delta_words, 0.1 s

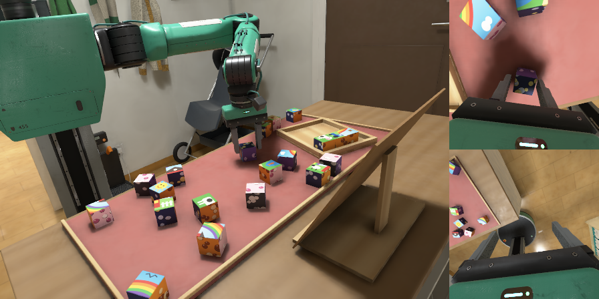R -501 54 373, 0 100 0, -89 0 -46, 110. L 27 340 769, 1 100 0, -98 1 -21, 52. Base. Camera 385, -4 41 91, 99 11 0

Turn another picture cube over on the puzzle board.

R right 0 L down 1 close 17 B500500500
